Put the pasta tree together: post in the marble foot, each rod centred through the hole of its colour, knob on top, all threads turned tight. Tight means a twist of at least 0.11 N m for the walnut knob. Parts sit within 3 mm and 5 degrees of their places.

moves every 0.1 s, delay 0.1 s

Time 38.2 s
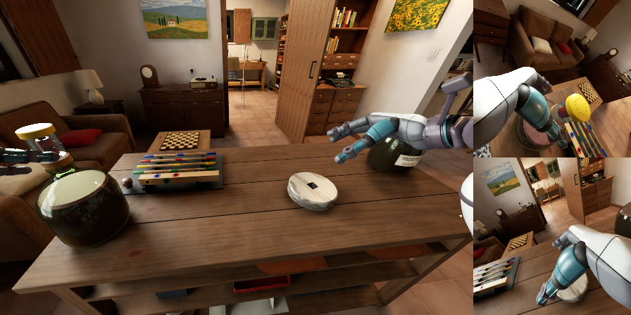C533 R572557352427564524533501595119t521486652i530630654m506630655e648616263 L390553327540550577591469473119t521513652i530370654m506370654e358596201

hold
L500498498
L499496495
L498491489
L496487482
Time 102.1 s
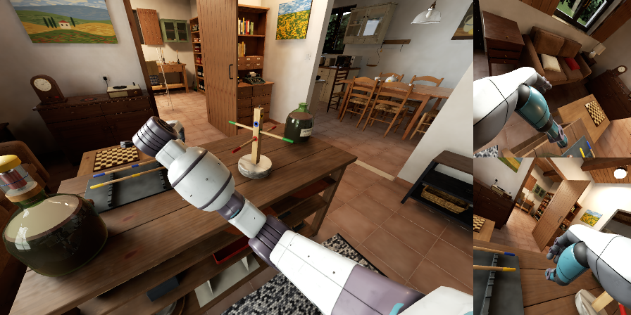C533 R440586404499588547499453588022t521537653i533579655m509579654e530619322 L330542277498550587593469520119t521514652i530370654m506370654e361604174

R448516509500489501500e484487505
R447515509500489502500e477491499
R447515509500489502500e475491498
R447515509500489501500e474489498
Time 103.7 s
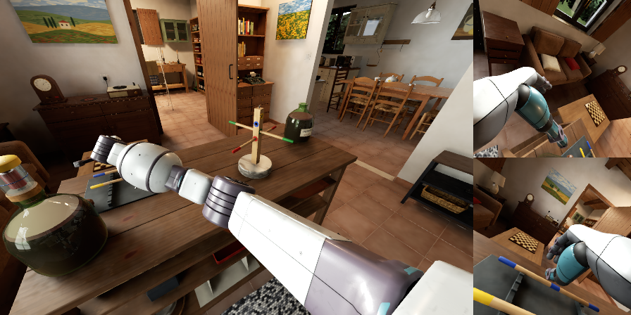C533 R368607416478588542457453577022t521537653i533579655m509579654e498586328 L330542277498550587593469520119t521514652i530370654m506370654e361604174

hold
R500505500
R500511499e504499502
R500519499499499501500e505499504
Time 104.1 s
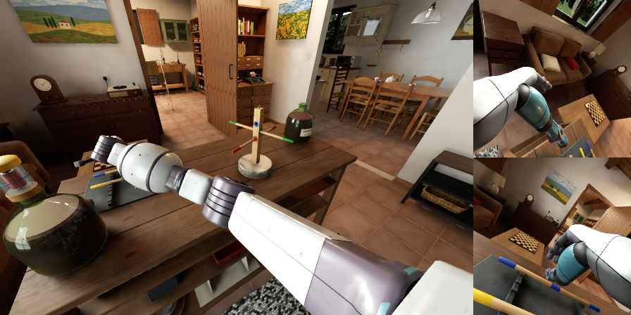C533 R368608416478588542457453577022t521537653i533579655m509580654e498587328 L330542277498550587593469520119t521514652i530370654m506370654e361604174

R500523500e504503501
R500524499e501507498
R500520498e501503500
R500513499e501498502
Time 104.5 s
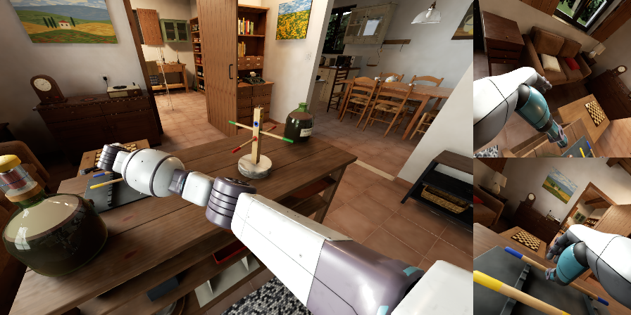C533 R367617415477588541457453577022t521537653i533579655m509579654e499588328 L330542277498550587593469520119t521514652i530370654m506370654e361603173

R500508500e501496502
R500504500
hold
hold
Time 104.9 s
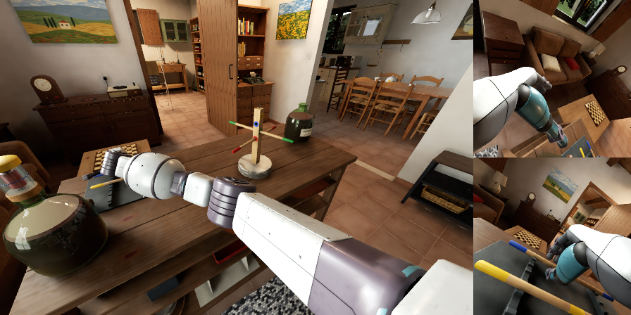C533 R367621415476588541457453577022t521537653i533579655m509579654e499587329 L330542277498550587593469520119t521514652i530370654m506370654e361604174

Rt500502501i500496500m500497500
Rt500504501i500494500m500495500
hold
Rt500506500i500494500m500495500
Rt500506500i500494500m500495500
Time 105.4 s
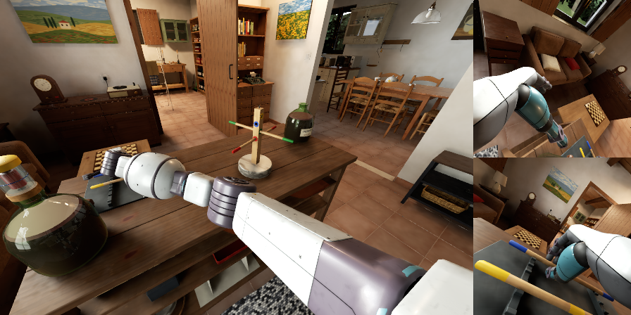C533 R367621415476588541457453577014t521540654i533574655m509575654e499587329 L330542277498550587593469520119t521514652i530370654m506370654e361604174

Rt500506500i500494500m500495500
Rt500502499i500498499m500499500
Rt501508497i499496498m499498498
Rt502514495i499493497m499495497
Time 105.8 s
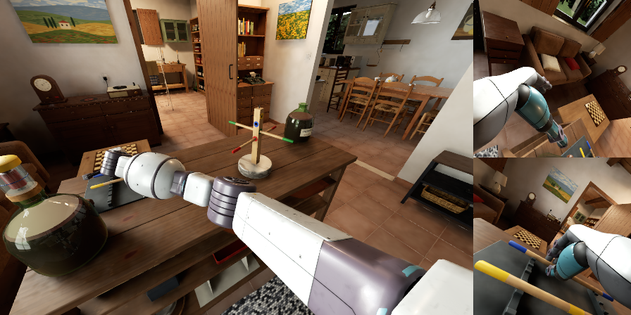C533 R367621415476588541457453577009t521542654i534571656m510572655e499587329 L330542277498550587593469520119t521514652i530370654m506370654e361604174

Rt502518494i498491497m499493497
Rt502516495
hold
hold
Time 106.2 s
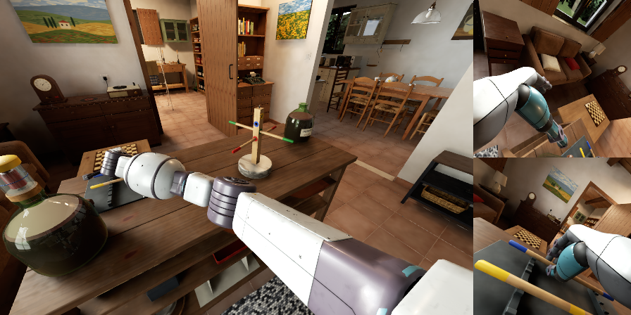C533 R367621415476588541457453577007t521544653i533571655m509571654e499587329 L330542277498550587593469520119t521514652i530370654m506370654e361604174

R500496500
R501490500
R503482500
R506476499
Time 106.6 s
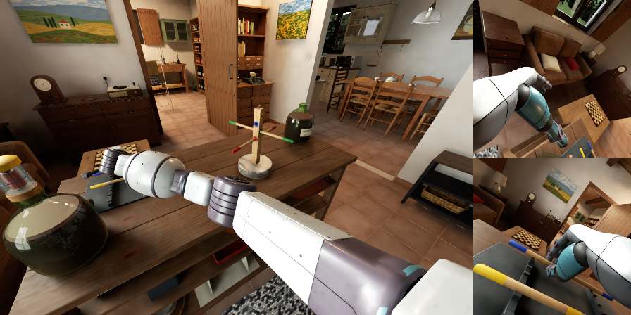C533 R368618415476588541457453577007t521544653i533571655m509571654e500587329 L330542277498550587593469520119t521514652i530370654m506370654e361604173

R517474494500499500500
R531477490501497501500e543506520
R543480487501496501500e557510522
R549480485501496501500e561511519
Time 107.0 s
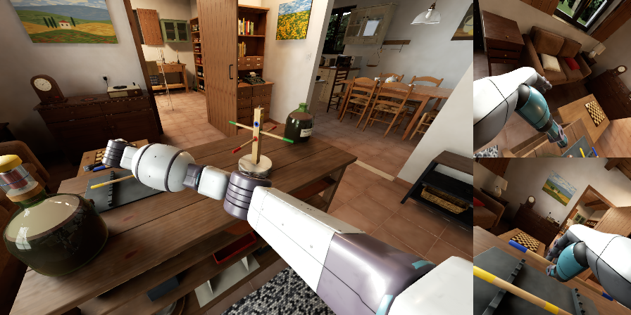C533 R377608412475587541456451575007t521544653i533571655m509571654e510587335 L330542277498550587593469520119t521514652i530370654m506370654e361604174

R551481484501496501500e561510516
R551481483501495501500e561506513
R550481483501495501500e559503510
R551481484500495501500e558500508
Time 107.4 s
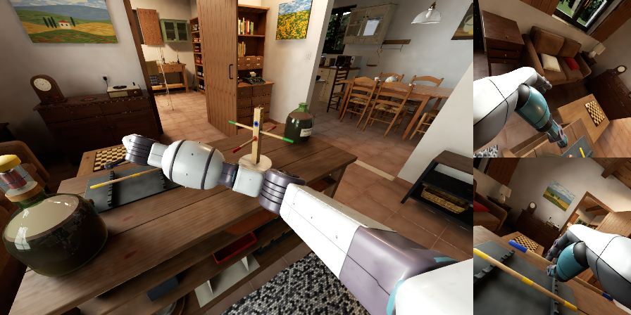C533 R398599405470586542452448571007t521544653i533571655m509571654e536591342 L330542277498550587593469520119t521514652i530370654m506370654e361604174

R551482484500496501500e557499505
R551481484501496501500e557497503
R551481483501495501500e557495501
R551481484501495501500e557492499
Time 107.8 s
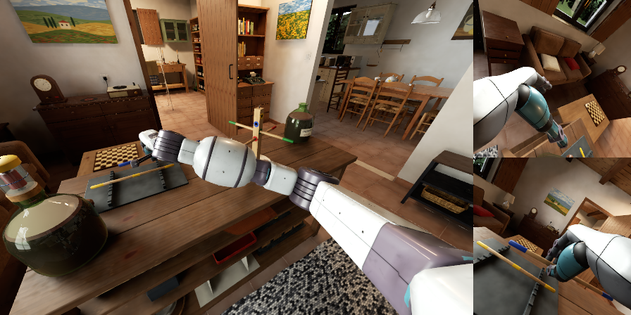C533 R419592398466584542449446567007t521544653i533571655m509571654e560591344 L330542277498550587593469520119t521514652i530370654m506370654e361604174

R551480484501495501500e556489497
R551481483501495501500e556488494
R551482483500496501500e557486492
R551481484500496501500e557483489
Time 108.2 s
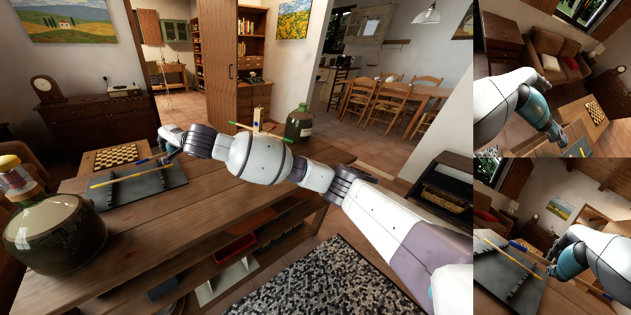C533 R440583391461582541446443562007t521544653i533571655m509571654e584587343 L330542277498550587593469520119t521514652i530370654m506370654e361604174

R550481484501495501500e557481486
R551480484501495501500e558479483
R551481484501495501500e558476480
R550481484501495501500e558473476
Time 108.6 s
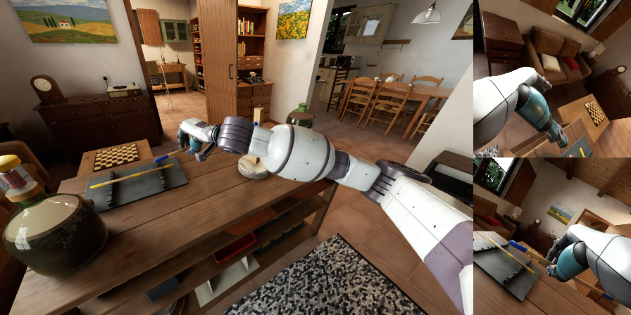C533 R461575384457581541443441557007t521544653i533571655m509571654e608580337 L330542277498550587593469520119t521514652i530370654m506370654e361604174

R549481485501496501500
R546482486500496501500
R534487489500497501500
R522492493500498501500
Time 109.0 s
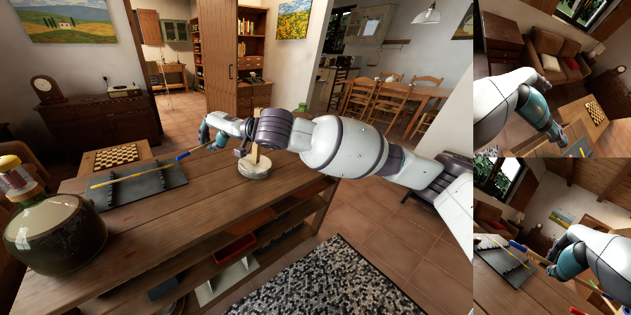C533 R481567378454579540441439553007t521544653i533571655m509571654e631569326 L330542277498550587593469520119t521514652i530370654m506370654e361604174

R510497497
Rt501516495
hold
hold
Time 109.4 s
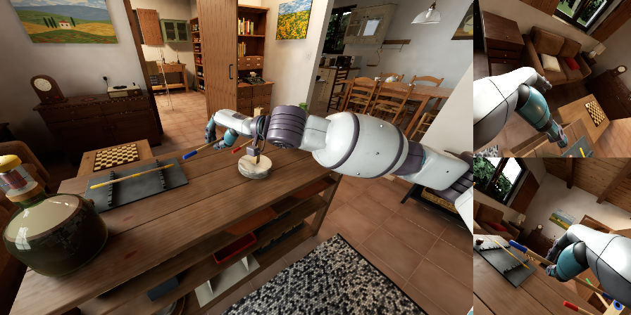C533 R485566376453579539440439552007t521544653i533571655m509571654e638565321 L330542277498550587593469520119t521514652i530370654m506370654e361604174

R504502504
R507504508
R509505510
R508504509
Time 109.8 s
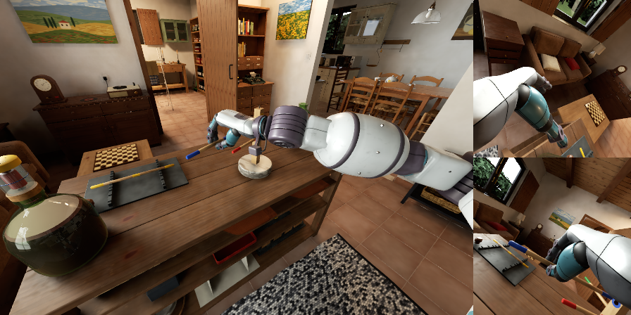C533 R487567378453579539440439552007t521544653i533571655m509571654e639565321 L330542277498550587593469520119t521514652i530370654m506370654e361604174

R506502507
R503501504
hold
hold
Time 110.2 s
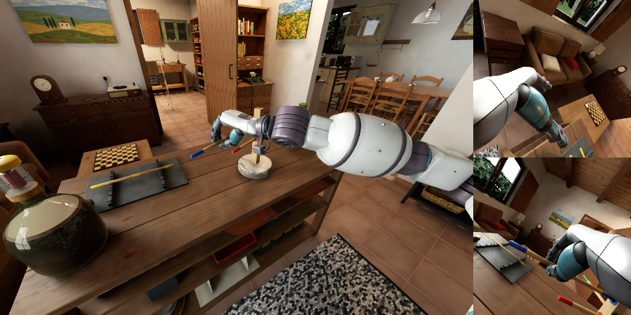C533 R489568381453579539440439552007t521544653i533571655m509571654e640564319 L330542277498550587593469520119t521514652i530370654m506370654e361604174

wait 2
R501499500500501500500
R501499500500501501500
R501500500500501501500
R502500501
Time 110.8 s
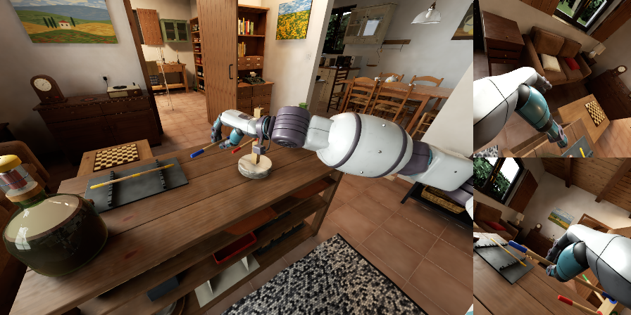C533 R489568381452579539441438552007t521544653i533571655m509571654e641564319 L330542277498550587593469520119t521514652i530370654m506370654e361604174

R502499503500501500500
R503499504
R503500503
R503500503
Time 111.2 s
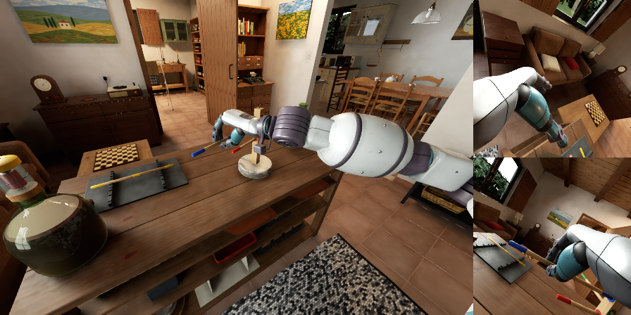C533 R490568382453579540442438553007t520544653i533571655m509571654e641564319 L330542277498550587593469520119t521514652i530370654m506370654e361604174

hold
hold
hold
R501500502
R503500504
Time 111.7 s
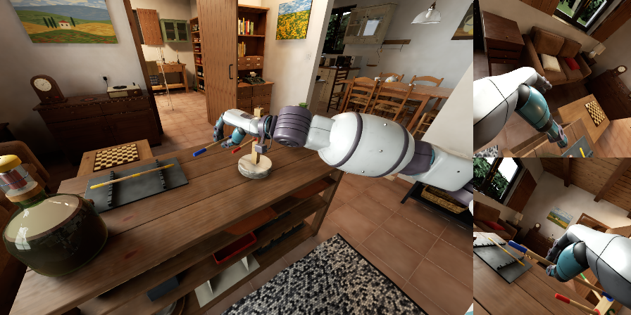C533 R491568383453579540442438553007t520544653i533571655m509571654e642563318 L330542277498550587593469520119t521514652i530370654m506370654e361604174

R506500507
R508500509
R510500512
R511500513
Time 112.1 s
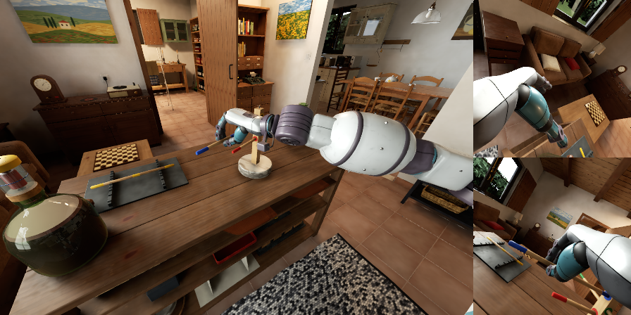C533 R493568385453579540442438553007t520544653i533571655m509571654e643562317 L330542277498550587593469520119t521514652i530370654m506370654e361604174

R512500514
R512500514
R513500515
R512500514
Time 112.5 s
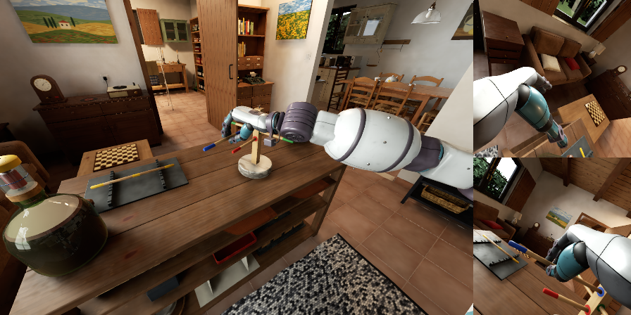C533 R498568391453579540442438553007t520544653i533571655m509571654e645560315 L330542277498550587593469520119t521514652i530370654m506370654e361604174

R512500515
R512500514
R513501515
R512500515e504493497
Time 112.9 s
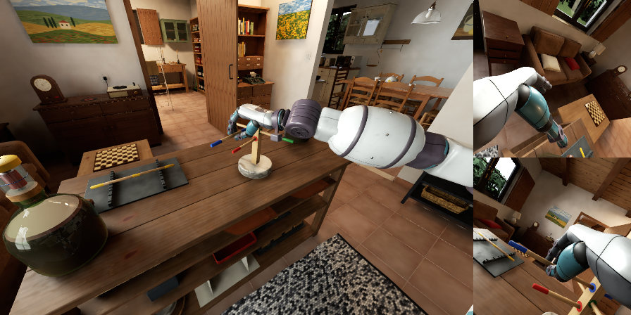C533 R503568397453579540442438553007t520544653i533571655m509571654e647558314 L330542277498550587593469520119t521514652i530370654m506370654e361604174

R512500515e503492498
R512499514
R513500514
R513500515
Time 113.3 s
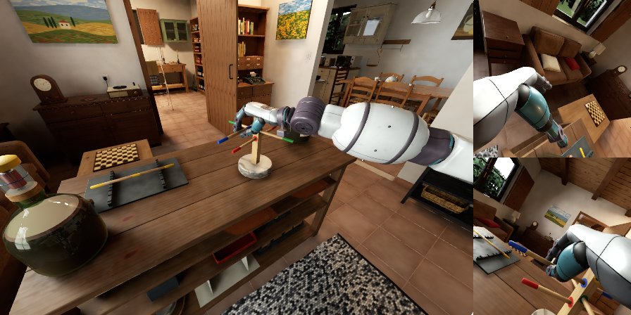C533 R508568403453579540442438553007t520544653i533571655m509571654e648555312 L330542277498550587593469520119t521514652i530370654m506370654e361603174

R513500515
R512500515
R512500515500501500500
R512500514
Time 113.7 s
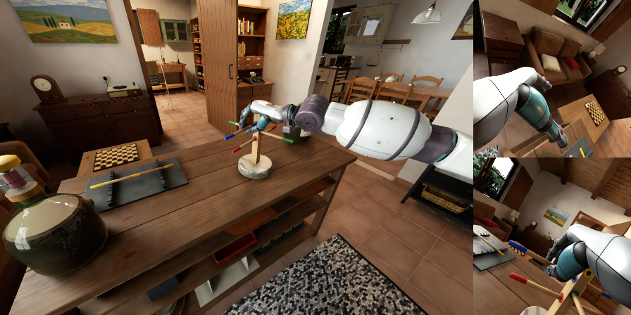C533 R514568410453579539442438553007t520544653i533571655m509571654e649554312 L330542277498550587593469520119t521514652i530370654m506370654e361603174

R511500513
R510500512
R508500509
R505500506
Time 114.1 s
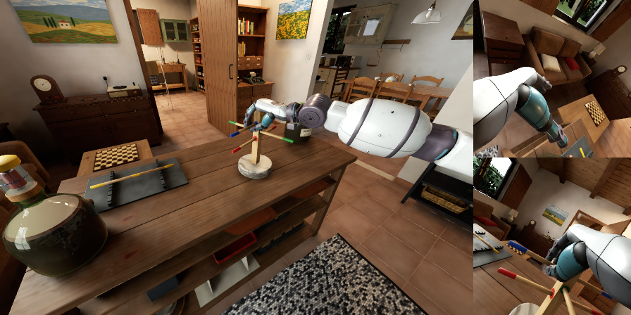C533 R518568415453579539442439554007t520544653i533571655m509571654e650554311 L330542277498550587593469520119t521514652i530370654m506370654e361603174

hold
hold
R500500500
hold
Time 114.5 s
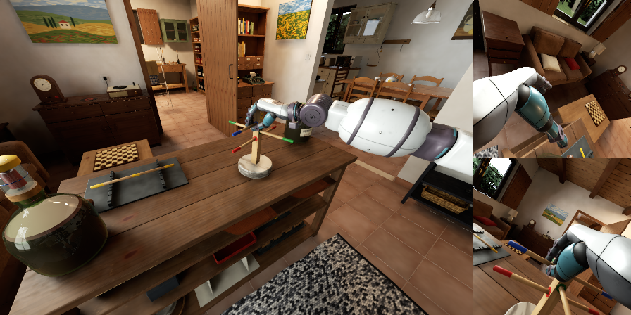C533 R520568417453579540442439554007t520544653i533571655m509571654e650553311 L330542277498550587593469520119t521514652i530370654m506370654e361603174

hold
R500500499
R499500499
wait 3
Rt501508498i499496499m500496499
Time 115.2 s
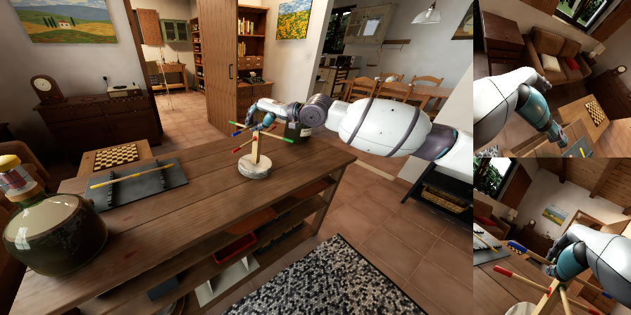C533 R519568416453579540442439554007t520544653i533571655m509571654e650554311 L330542277498550587593469520119t521514652i530370654m506370654e361603174

Rt501500500i500499500m500499500
Rt500499500i500501500m500501500
hold
Rt500500499i500501500m500501500
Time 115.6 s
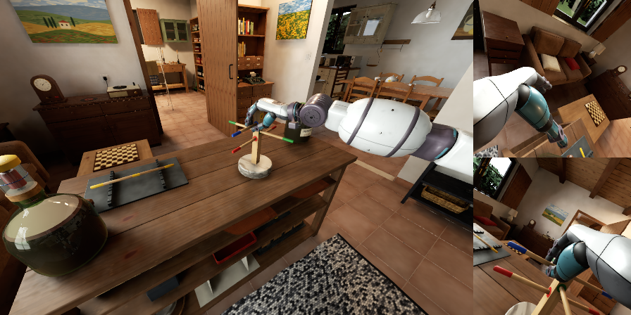C533 R519568416453579540442439554010t521542654i533572655m509572655e650554311 L330542277498550587593469520119t521514652i530370654m506370654e361603174

Rt500499500i500501500m500502500
Rt500496500i500506500m500505500
Rt500494500i500507500m500507500
Rt501496500m500505500
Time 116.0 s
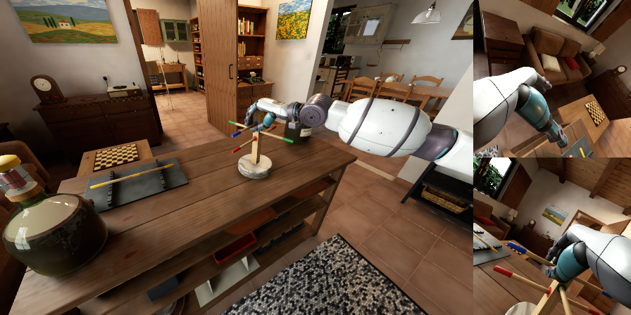C533 R519568416453579540442439554016t520539653i533575655m509576655e650554311 L330542277498550587593469520119t521514652i530370654m506370654e361603174

Rm500502500
hold
hold
hold
